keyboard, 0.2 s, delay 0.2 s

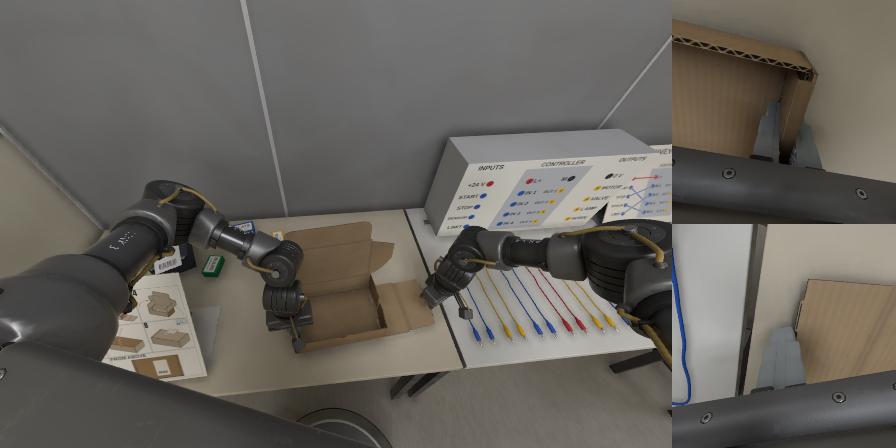R 290 741 344, 0 100 5, -85 3 -52, 0. L -116 730 263, 0 100 0, -98 0 -18, 9. Base. Camera 1544, 0 74 67, 100 0 0

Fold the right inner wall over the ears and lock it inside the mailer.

R> a17 r32 s5 i3 e9 j3 L> x5
